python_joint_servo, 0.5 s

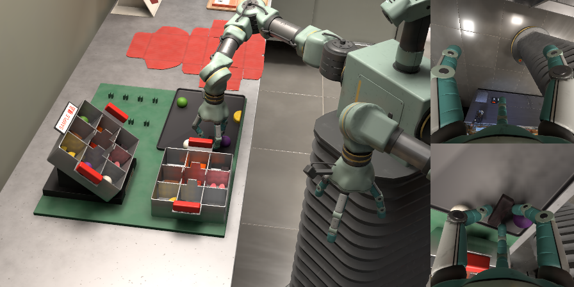R joints 92 88 -111 125 -127 89 57, 312 -440 41, 0 0 -100, -71 71 0, 40, tips 0 -28 146, 24 14 147, -24 14 146. L joints 116 48 -90 112 -111 126 -69, 419 233 311, 0 0 -100, 0 -100 0, 142, tips 0 82 147, 71 -41 147, -71 -41 147. Torso joints 402. Base. Camera 1261 944 1259, -46 -66 -59, -84 54 4
right.servo_j([1.614, 1.541, -1.935, 2.179, -2.215, 1.553, 0.994])
right.gripper.move(0.040)
right.move_thumb(0.000, -0.028, 0.146)
right.move_index(0.024, 0.014, 0.147)
right.move_middle(-0.024, 0.014, 0.146)
left.servo_j([2.025, 0.843, -1.572, 1.951, -1.942, 2.205, -1.201])
left.gripper.move(0.142)
left.move_thumb(0.000, 0.082, 0.147)
left.move_index(0.071, -0.041, 0.147)
left.move_middle(-0.071, -0.041, 0.147)
torso.move(0.402)
base.move(0.000, 0.000, 0.000)

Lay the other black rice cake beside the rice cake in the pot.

right.servo_j([1.596, 1.534, -1.943, 2.175, -2.220, 1.523, 1.012])
right.gripper.move(0.038)
right.move_thumb(0.000, -0.026, 0.146)
right.move_index(0.022, 0.013, 0.147)
right.move_middle(-0.023, 0.013, 0.146)
